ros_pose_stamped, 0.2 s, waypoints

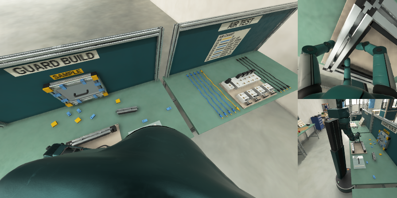R -16 529 63, -2 1 -100, 57 -82 -2, 56, tips 0 -45 153, 28 16 150, -28 16 151. Base. Camera 97 16 842, 52 12 -85, 22 -97 0
pose: {position: {x: -0.0161, y: 0.5292, z: 0.0628}, orientation: {x: -0.955, y: -0.298, z: 0.008, w: 0.008}}
gripper: {position: 0.0559}
thumb: {thumb_x: 0.0000, thumb_y: -0.0445, thumb_z: 0.1526}
index: {index_x: 0.0278, index_y: 0.0161, index_z: 0.1503}
middle: {middle_x: -0.0279, middle_y: 0.0161, middle_z: 0.1509}
base: {forward: 0.0000, left: 0.0000, turn_left: 0.000}

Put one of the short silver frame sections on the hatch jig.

pose: {position: {x: -0.0161, y: 0.5292, z: 0.0528}, orientation: {x: -0.955, y: -0.298, z: 0.005, w: 0.006}}
gripper: {position: 0.0410}
thumb: {thumb_x: 0.0000, thumb_y: -0.0210, thumb_z: 0.1466}
index: {index_x: 0.0143, index_y: 0.0079, index_z: 0.1449}
middle: {middle_x: -0.0150, middle_y: 0.0082, middle_z: 0.1459}
base: {forward: -0.0002, left: 0.0000, turn_left: 0.000}
